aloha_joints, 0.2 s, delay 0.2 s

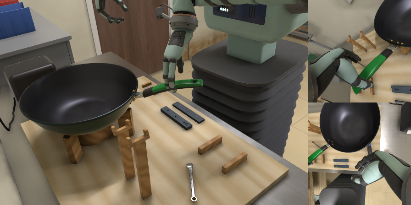R joints 65 88 -42 115 156 -100 129, 367 -212 1169, -42 78 -46, 44 -27 -86, 19, tips 13 24 104, 18 55 105, 4 55 105. L joints 101 43 -83 118 114 -119 162, 416 60 1070, -11 -2 -99, -89 -44 10, 65, tips 13 -1 104, 18 -77 105, 3 -82 105. Torso joints 302. Base. Camera 831 484 1397, -52 -65 -56, -75 66 -7
[1.763, 0.745, -1.445, 2.060, 1.991, -2.081, 2.823, 0.81, 0.013, -0.001, 0.104, 0.018, -0.077, 0.105, 0.003, -0.082, 0.105, 1.140, 1.530, -0.742, 2.015, 2.717, -1.745, 2.259, 0.23, 0.013, 0.024, 0.104, 0.018, 0.055, 0.105, 0.004, 0.055, 0.105, 0.302, 0.000, 0.000, 0.000]

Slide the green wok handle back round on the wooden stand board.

[1.713, 0.692, -1.504, 2.059, 1.901, -2.058, 2.880, 0.58, 0.013, -0.010, 0.104, 0.018, -0.068, 0.105, 0.003, -0.070, 0.105, 1.141, 1.530, -0.741, 2.016, 2.717, -1.745, 2.260, 0.24, 0.013, 0.023, 0.104, 0.018, 0.055, 0.105, 0.004, 0.056, 0.105, 0.302, 0.000, 0.000, 0.000]
